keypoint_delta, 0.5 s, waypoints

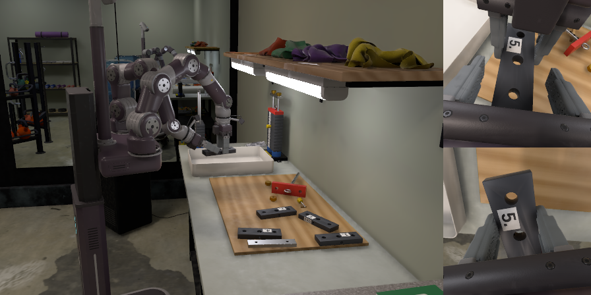R 7 480 1740, -1 100 0, 41 0 -91, 50. L -41 465 1718, 78 51 36, 41 0 -91, 84. Base. Camera 662, 0 26 97, 100 0 0

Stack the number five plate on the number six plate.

R500497502503500487495499506 L506507506500500497501501498 B500500500
